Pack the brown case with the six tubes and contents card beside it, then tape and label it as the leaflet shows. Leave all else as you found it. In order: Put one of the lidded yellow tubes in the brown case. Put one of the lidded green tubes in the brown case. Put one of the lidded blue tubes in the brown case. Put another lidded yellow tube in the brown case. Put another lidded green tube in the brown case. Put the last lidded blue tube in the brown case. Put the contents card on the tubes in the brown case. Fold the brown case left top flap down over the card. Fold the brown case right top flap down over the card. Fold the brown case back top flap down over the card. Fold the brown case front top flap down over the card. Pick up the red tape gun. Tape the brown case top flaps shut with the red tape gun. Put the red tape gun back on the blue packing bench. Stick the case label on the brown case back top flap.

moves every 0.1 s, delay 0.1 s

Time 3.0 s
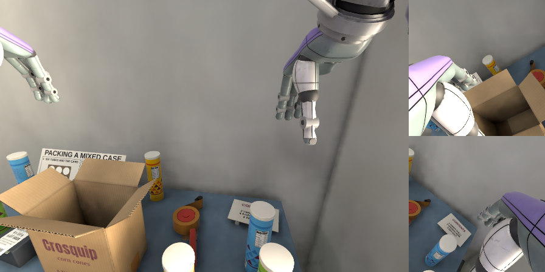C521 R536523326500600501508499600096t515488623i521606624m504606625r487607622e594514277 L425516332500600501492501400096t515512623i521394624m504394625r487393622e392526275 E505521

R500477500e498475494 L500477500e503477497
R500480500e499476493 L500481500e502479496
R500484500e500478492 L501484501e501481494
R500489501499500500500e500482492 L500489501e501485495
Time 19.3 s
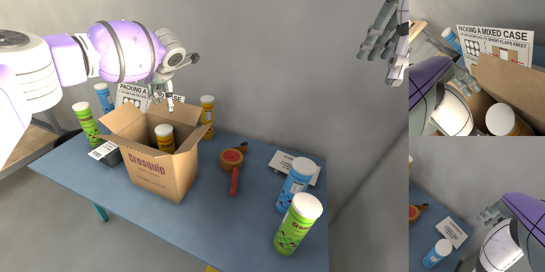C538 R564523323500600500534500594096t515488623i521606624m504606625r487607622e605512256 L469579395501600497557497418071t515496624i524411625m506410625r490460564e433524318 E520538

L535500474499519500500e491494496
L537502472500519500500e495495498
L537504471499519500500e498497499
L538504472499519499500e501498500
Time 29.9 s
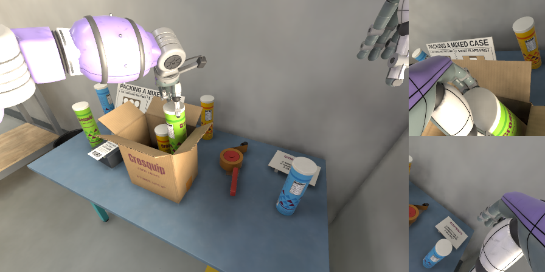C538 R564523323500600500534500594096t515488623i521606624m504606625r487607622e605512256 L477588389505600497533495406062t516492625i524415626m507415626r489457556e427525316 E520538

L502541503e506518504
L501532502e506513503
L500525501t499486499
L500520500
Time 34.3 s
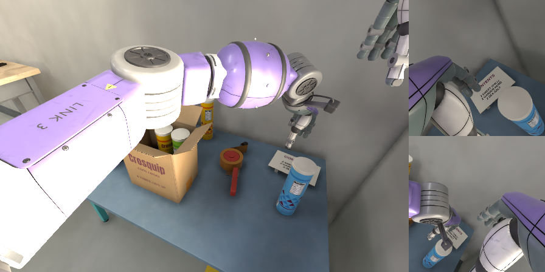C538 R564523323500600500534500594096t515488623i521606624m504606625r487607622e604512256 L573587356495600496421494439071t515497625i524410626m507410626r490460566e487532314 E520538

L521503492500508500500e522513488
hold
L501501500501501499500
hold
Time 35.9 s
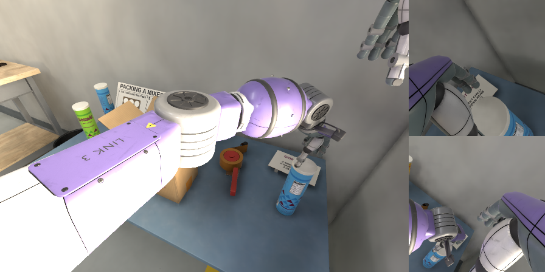C538 R564523323500600500534500594096t515488623i521606624m504606625r487607622e605512256 L578605354495600496417494445087t515505624i524402626m507402626r490460566e494545310 E520538

L500519500
L500516500
L500510500
hold
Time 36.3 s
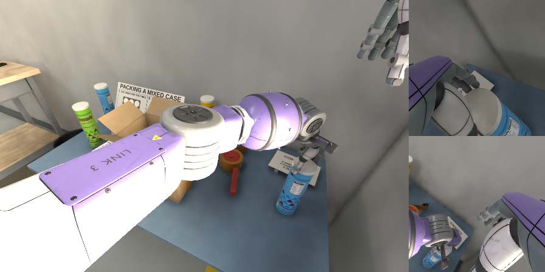C538 R564523323500600500534500594096t515488623i521606624m504606625r487607622e604512256 L578612354495600497417494445087t515505624i524402626m507402626r490460566e496549308 E520538

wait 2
Lt500495500i500504500m500504500
hold
Lm500504500
Lt500496500i500503500m500504500
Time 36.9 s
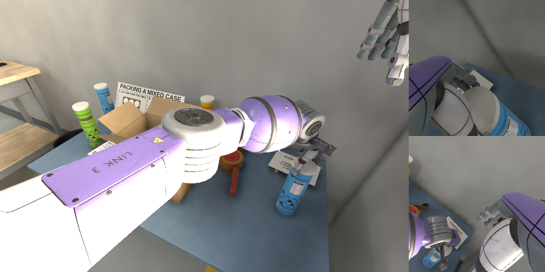C538 R564523323500600500534500594096t515488623i521606624m504606625r487607622e605512256 L578612354495600497417494445079t515500625i524406626m507406626r490460566e496549308 E520538

Lt500496500i500503500m500504500
Lt500496500i500503500m500505500
Lt500496500i500503500m500505500
Lt500496500i500503500m500505500
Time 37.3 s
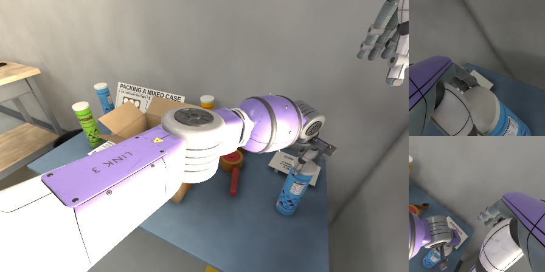C538 R564523323500600500534500594096t515488623i521606624m504606625r487607622e605512256 L578612354495600497417494445069t515495625i524410626m507412626r490460566e496549308 E520538

Lt500496500i500503500m500505500
Lt500496500i500503500m500505500
Lt500501500i500504500m500500499
hold
Li500504500
Lt500499500i500499500
Lt500494500i499501500m500503500r500500499
Lt500488500i499503500m500505500r500500497
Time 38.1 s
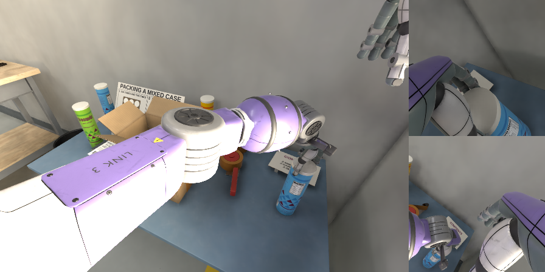C538 R564523323500600500534500594096t515488623i521606624m504606625r487607622e604512256 L578612354495600497417494445064t515493624i524415626m507414625r490460566e496549308 E520538

Lt500486500i499506500m500507500
Lt500488500r500500497
L500493500t501488499i500508499m500508499r500500497
L499482501e495486506
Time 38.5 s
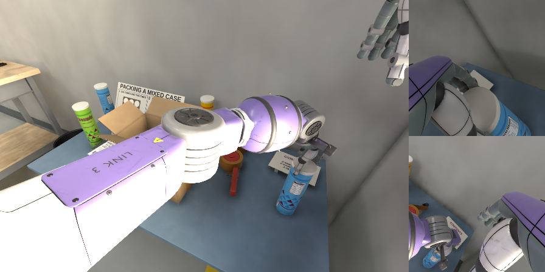C538 R564523323500600500534500594096t515488623i521606624m504606625r487607622e604512256 L578610354495600497417494445062t515492625i524416625m507415625r490459562e495549308 E520538

L494467502500499500500r500500497e487477512
L486455503500496500500i499505500r500499497
L478450504500492500500
L469451506500489500500r500499497
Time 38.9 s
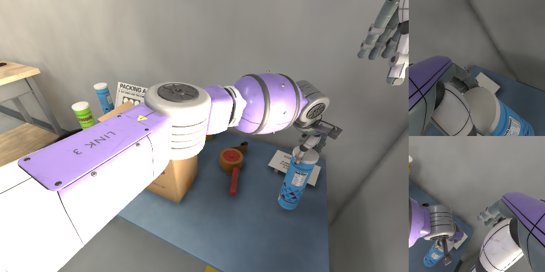C538 R564523323500600500534500594096t515488623i521606624m504606625r487607622e604512256 L572592355495600497421494439062t515492624i524416625m507415625r490459558e487538314 E520538

L464455507500487500500
L461456508499486500500e463469510
L461457507499486500500t500487500i500506500r500499499e467470507
L461458507499487501500e468472503
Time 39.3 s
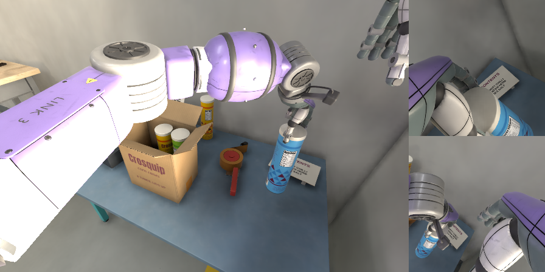C538 R564523323500600500534500594096t515488623i521606624m504606625r487607622e605512256 L558577358496600496433495426062t516492624i524416625m507415625r490458556e471526319 E520538

L461458508499487501500e469475501
L460455509500486500500e469475499
L460457508500486500500e472478498
L461457507499487501500e475477495
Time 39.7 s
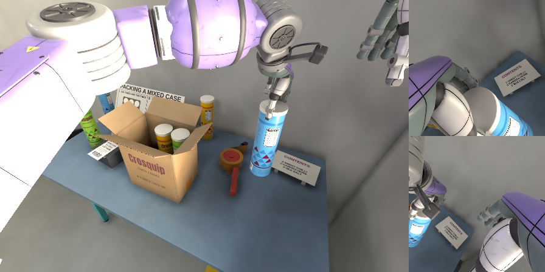C538 R564523323500600500534500594096t515488623i521606624m504606625r487607622e605512256 L542559361497600496448495415062t515493625i524416625m507415625r490457556e458516319 E520538

L462458507499487501500e477479494
L462457508500486500500e478480493
L460458508500486500500e479479492
L459458508500486500500
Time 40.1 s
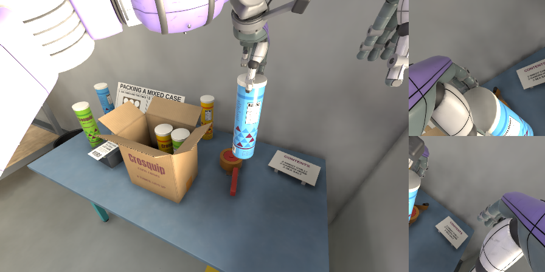C538 R564523323500600500534500594096t515488623i521606624m504606625r487607622e605512256 L526542364499600495466495406062t515493625i524416625m507415625r490457556e449507316 E520538

L456463509499486501500
L454465510500486501500
L452474512500485501500
L451482513500483500500
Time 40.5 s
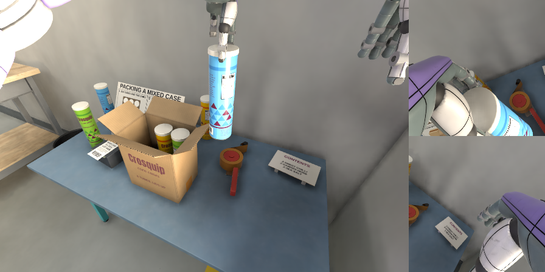C538 R564523322500600500534500594096t515488623i521606624m504606625r487607622e604512256 L504527369499600494489494401062t515493625i524416625m507415625r490457556e440502313 E520538

L450489514500481500500e479494492
L449495514500480501500
L448501514500480501500
L447508515500481500500
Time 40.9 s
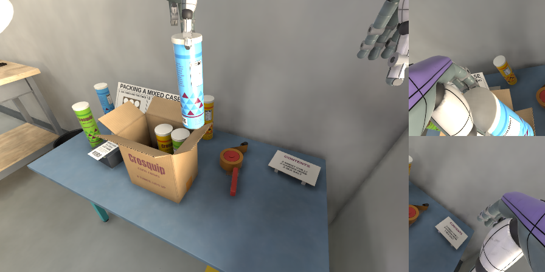C538 R564523323500600500534500594096t515488623i521606624m504606625r487607622e604512256 L483526375501600494518494402062t515493625i524416625m507415625r490457556e431501310 E520538

L447511516500482500500
L447513516500481500500e481506495
L448513516500481501500
L449512515500482501500
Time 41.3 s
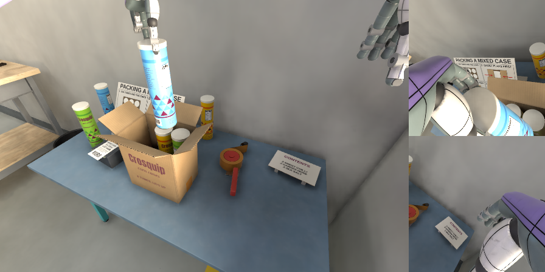C538 R564523323500600500534500594096t515488623i521606624m504606625r487607622e605512256 L463531381503600495540494409062t515493625i524416625m507415625r490457556e422505308 E520538

L456511513500485501500
L467508510500488500500
L480504506500493500500
L491502502
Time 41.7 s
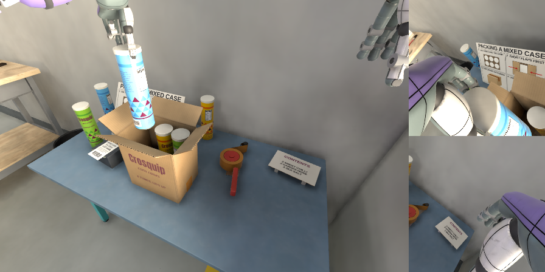C538 R564523323500600500534500594096t515488623i521606624m504606625r487607622e605512256 L448535385504600495556494417062t515493625i524416625m507415625r490457556e419508308 E520538

hold
hold
hold
L508503496
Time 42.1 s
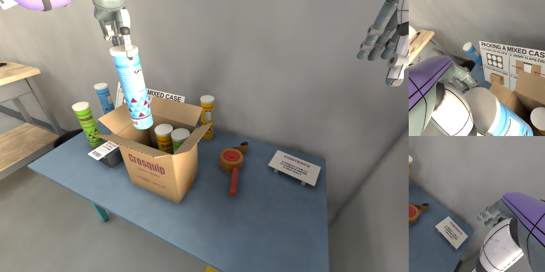C538 R564523323500600500534500594096t515488623i521606624m504606625r487607622e605512256 L448535385503600495556494417062t515493625i524416625m507415625r490457556e419508308 E520538

L516507492
L521509489
L521510490500499500500e503499501
L517515491e501502501
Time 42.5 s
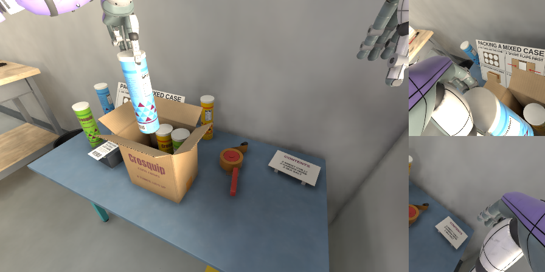C538 R564523323500600500534500594096t515488623i521606624m504606625r487607622e605512256 L455539382503600495556494417062t515493625i524416625m507415625r490457556e419509308 E520538

L512520494e499504501
L506526497
L502524499t499487499
L499530499
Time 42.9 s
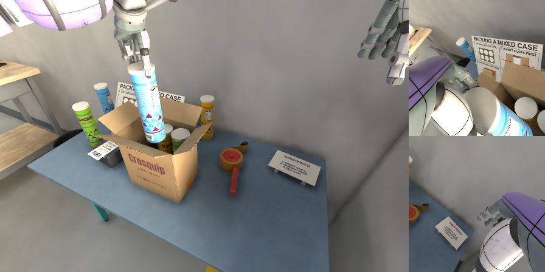C538 R564523323500600500534500594096t515488623i521606624m504606625r487607622e605512256 L459548380503600495557494418062t515493625i524416625m507415625r490457556e418512309 E520538

L499531500
L497536501
L496545501e492517500
L494550501500500501500e493517500
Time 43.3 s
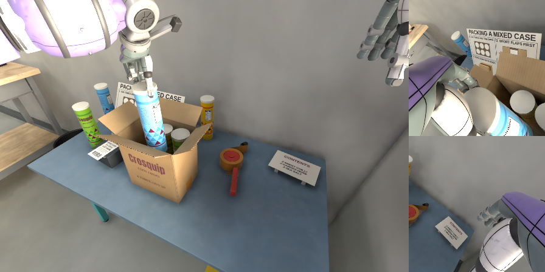C538 R564523323500600500534500594096t515488623i521606624m504606625r487607622e604512256 L458563380503600495556494418062t514492624i524416625m507415625r490457556e415518309 E520538

L493552501e495518501
L494552502e497519502
L494553501e498519502
L494551501500500501500e501518503
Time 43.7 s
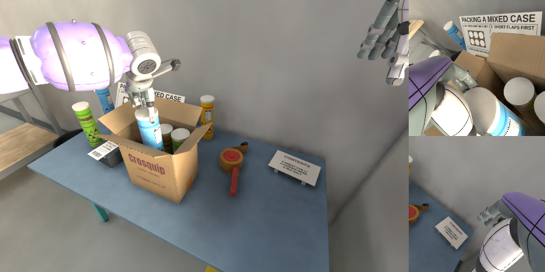C538 R564523323500600500534500594096t515488623i521606624m504606625r487607622e605512256 L455588381502600495556494418062t514493624i524416625m507415625r490457556e414526310 E520538

L494545501t502487500e502516503
L496538500
L498529500500500500500
L500521501
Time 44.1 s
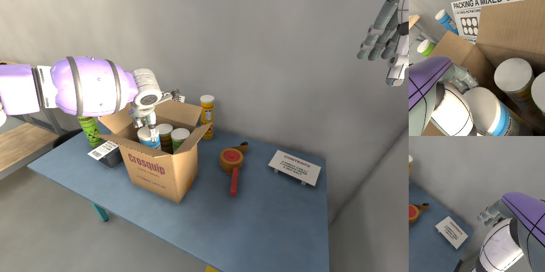C538 R564523323500600500534500594096t515488623i521606624m504606625r487607622e605512256 L453602381501600495556495418062t515493625i524416625m507415625r490457556e415532311 E520538

L500520500
L500518500
L500517500
L500510500
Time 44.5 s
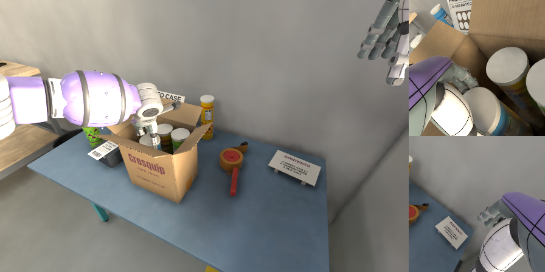C538 R564523323500600500534500594096t515488623i521606624m504606625r487607622e604512256 L453610381501600494556495418062t516493625i524416625m507415625r490457556e416535312 E520538

hold
hold
hold
R500489500e497489498 Lt500493500i499503500m500503500
R500478500e495477494 L500498500t500499500i500501500m500501500
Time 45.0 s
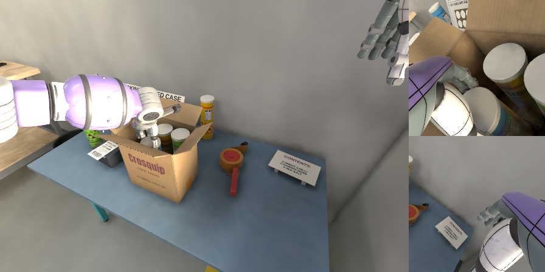C538 R564523323500600500534500594096t515488623i521606624m504606625r487607622e604511255 L453611381501600495556495418062t516493625i524416626m507415625r490457556e416536312 E520538

R499466499e491468492 L500487500t500501500i500499500m500499500e500499501
R500462499e488467491 L500475499t500502500i500498500m500498500e496488498
R500465499e488470492 L500459500t500502500i500497500m500497500e494480496
R500474499e491480495 L500448500t500502500i500497500m500497500e493479495
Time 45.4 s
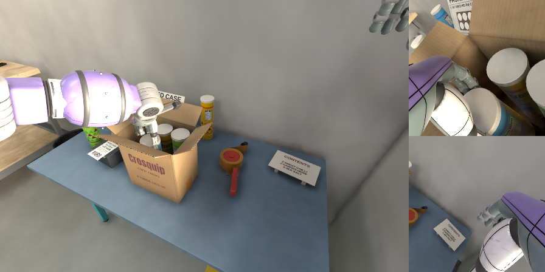C538 R564507322500600500534500594096t515488623i521606624m504606625r487607622e600498252 L453601381501600495556495418067t515495625i524414626m507413625r490457556e415531311 E520538

R500487500 L500443500t500501500i500496500m500497500r500501504e495479495
L500444499r500501505e497480496
L501442500r500501505e499479496
L500442500r500501505e502478497
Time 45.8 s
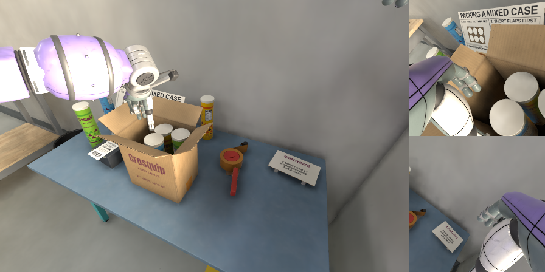C538 R564504323500600500534500594096t515488623i521606624m504606625r487607622e598495252 L453580381501600495556495418071t515496625i524410626m507410625r490458560e413523309 E520538

L500443500r500501505
R500500500 L501447500r500501504
L501458500
L500470500
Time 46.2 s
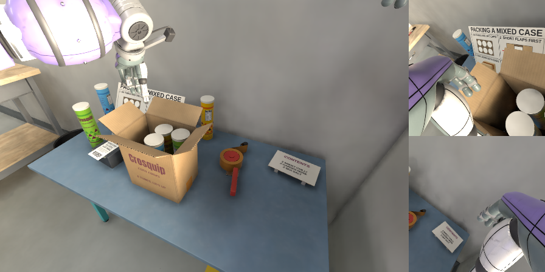C538 R564504323500600500534500594096t515488623i521606624m504606625r487607622e598496252 L454558381501600495556495418071t515496625i524410626m507410625r490460565e415516308 E520538

L500484500
hold
hold
hold
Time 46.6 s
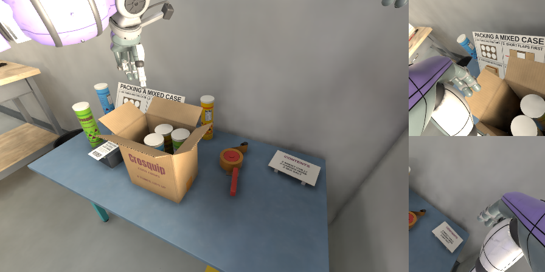C538 R564504323500600500534500594096t515488623i521606624m504606625r487607622e598496252 L454552381501600495556495418071t515496625i524410626m507410625r490460566e416514308 E520538

hold
B500502498
B500505496
B500508494
B500511492
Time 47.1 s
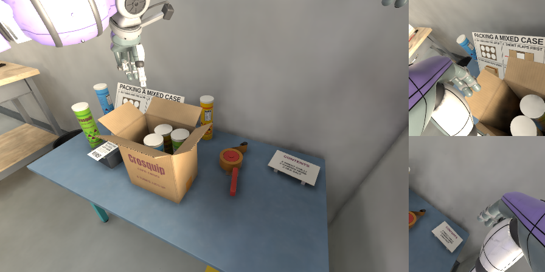C538 R564504323500600500534500594096t515488623i521606624m504606625r487607622e598495252 L454552381501600495556495418071t515496625i524410626m507410625r490460566e415514308 E520538

B500514490
B501516488
B501518486
B501521483
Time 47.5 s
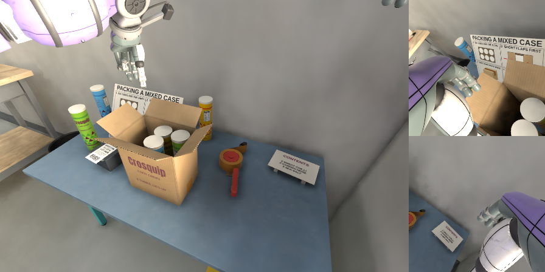C538 R564504323500600500534500594096t515488623i521606624m504606625r487607622e598496252 L454552381501600495556495418071t515496625i524410626m507410625r490460566e415514308 E520538

B500524481
B501526480
B501528479
B501530477
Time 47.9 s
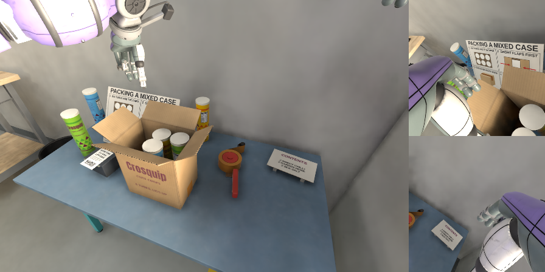C538 R564504323500600500534500594096t515488623i521606624m504606625r487607622e597496252 L454552381501600495556495418071t515496625i524410626m507410625r490460566e415514310 E520538

B501531475
B501533474
L499500500 B501535473
B501537472
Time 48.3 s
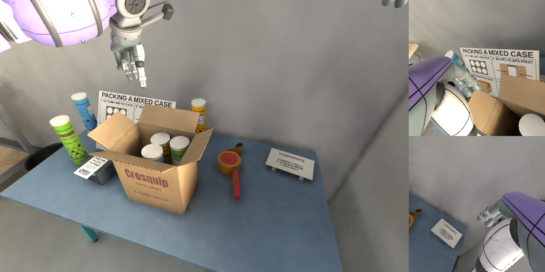C538 R564504323500600500534500594096t515488623i521606624m504606625r487607622e598496252 L453552381501600495556495418071t515496625i524410626m507410625r490460566e415514308 E520538

B502538471
B502538470
B502540469
B502541468
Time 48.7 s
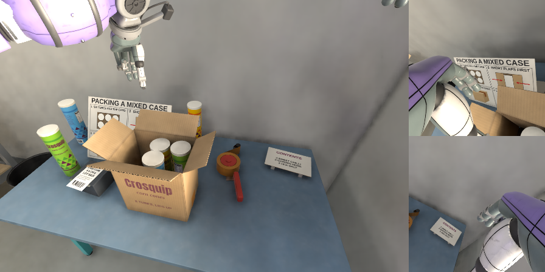C538 R564504323500600500534500594096t515488623i521606624m504606625r487607622e598496252 L453552381501600495556495418071t515496625i524410626m507410625r490460566e415514308 E520538

B502541468
B502542467
B501542468
B501542468
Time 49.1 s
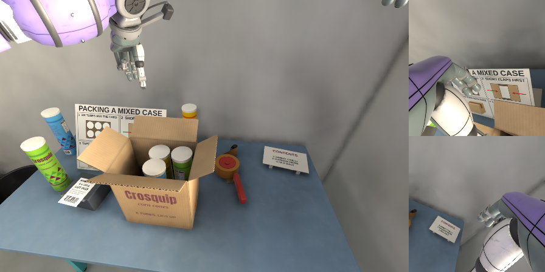C538 R564504323500600500534500594096t515488623i521606624m504606625r487607622e597496251 L453552381501600495556495418071t515496625i524410626m507410625r490460566e414514310 E520538

B502542468
B502542467
B502541468
B502540468
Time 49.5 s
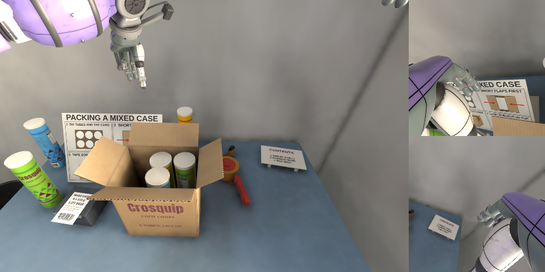C538 R564504323500600500534500594096t515488623i521606624m504606625r487607622e597496251 L453552381501600495556495418071t515496625i524410626m507410625r490460566e415514310 E520538

B502539469
B501538470
B501538471
B501537472
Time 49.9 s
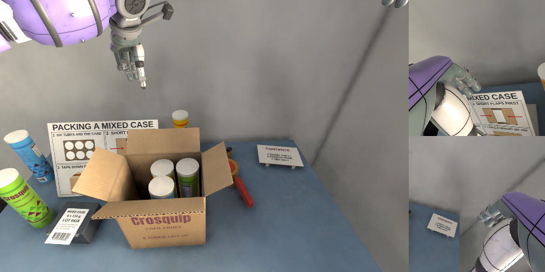C538 R564504323500600500534500594096t515488623i521606624m504606625r487607622e598496252 L453552381501600495556495418071t515496625i524410626m507410625r490460566e415514308 E520538

B501535473
B501533475
B501531476
B501529477
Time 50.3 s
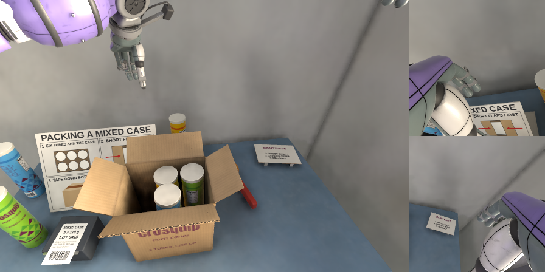C538 R564504323500600500534500594096t515488623i521606624m504606625r487607622e597496252 L453552381501600495556495418071t515496625i524410626m507410625r490460566e415514310 E520538

B501527479
B501525481
B501523483
B501520485
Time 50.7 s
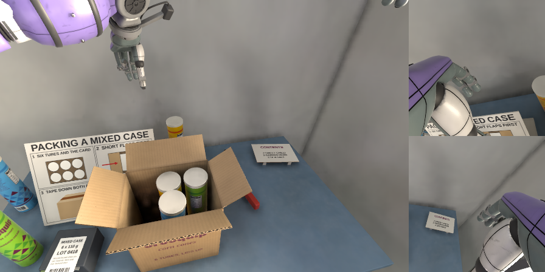C538 R564504323500600500534500594096t515488623i521606624m504606625r487607622e598496252 L454552381501600495556495418071t515496625i524410626m507410625r490460566e415514309 E520538

B501517486
B500515488
B500512490
B500510492
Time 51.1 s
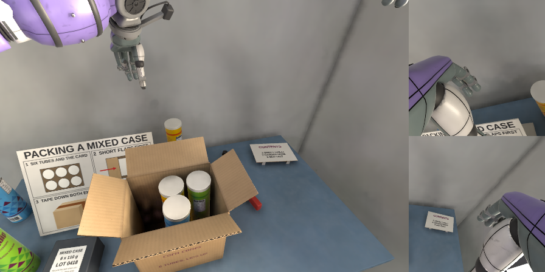C538 R564504323500600500534500594096t515488623i521606624m504606625r487607622e598496252 L453552381501600495556495418071t515496625i524410626m507410625r490460566e415514308 E520538

B500507495
B500505497
hold
hold
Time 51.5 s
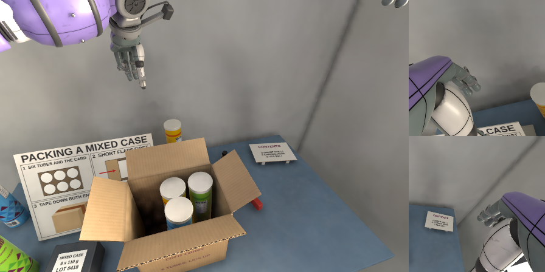C538 R564504323500600500534500594096t515488623i521606624m504606625r487607622e598495252 L454552381501600495556495418071t515496625i524410626m507410625r490460566e415514308 E520538

hold
L501501501t500501500i500499500m500499500
L503507506500503500500t500507500i500493500m500493500
L506516512500507500500t500508500i500492500m500492500
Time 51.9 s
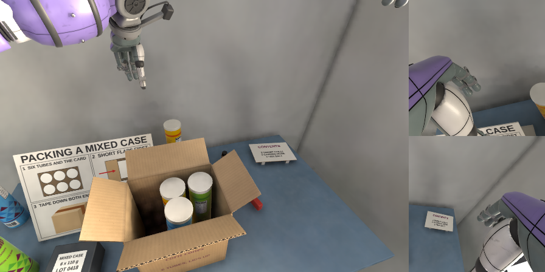C538 R564504323500600500534500594096t515488623i521606624m504606625r487607622e598495252 L454553382501600495555495417075t515498625i524408626m507408625r490460566e416515309 E520538

L510525520500511499500
L513531526500514499500
L515535528500515499500
L516537529501516499500
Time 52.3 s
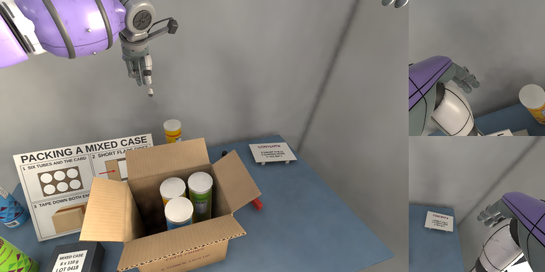C538 R564504323500600500534500594096t515488623i521606624m504606625r487607622e598495252 L458563390501600494541494409088t515504625i524402626m507402625r490460566e421520313 E520538

L516537530501516499500
L516537530501516499500e524516512
L515536528501515499500
L514533526501514499500
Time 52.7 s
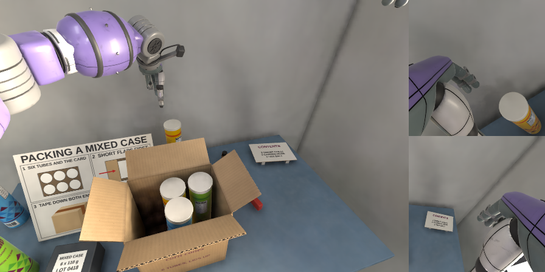C538 R564504323500600500534500594096t515488623i521606624m504606625r487607622e599495252 L465579402500600493520493402088t515505625i524402626m507402625r490460566e431528318 E520538

L511526520501511499500
L508518515501508500500
L504509508501504500500
hold
